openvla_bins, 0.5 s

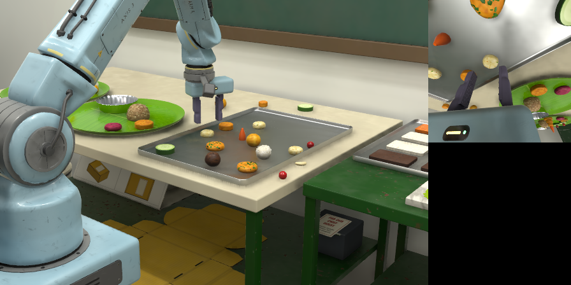R -33 -57 1374, 0 95 32, -90 14 -42, 43. Camera 435, 0 -95 -32

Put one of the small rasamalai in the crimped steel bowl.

128 149 135 128 128 128 151
